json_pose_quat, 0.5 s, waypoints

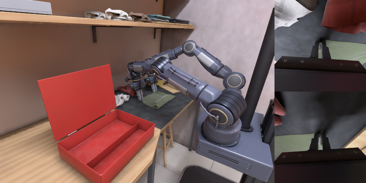R 568 -187 16, -31 3 -95, -10 -100 0, 10. L 582 -1 16, -31 3 -95, -9 -100 0, 9. Base. Camera 57 845 471, 51 -77 -38, -83 -56 2
{"right": {"position": [0.568, -0.187, 0.016], "rotation": [0.006, -0.986, 0.049, 0.157], "gripper": 0.010}, "left": {"position": [0.582, -0.001, 0.016], "rotation": [0.006, -0.987, 0.046, 0.156], "gripper": 0.009}, "base": [0.000, 0.000, 0.000]}

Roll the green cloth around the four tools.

{"right": {"position": [0.567, -0.186, 0.014], "rotation": [0.008, -0.987, 0.052, 0.155], "gripper": 0.001}, "left": {"position": [0.582, 0.000, 0.015], "rotation": [0.006, -0.987, 0.046, 0.155], "gripper": 0.000}, "base": [0.000, -0.001, 0.000]}
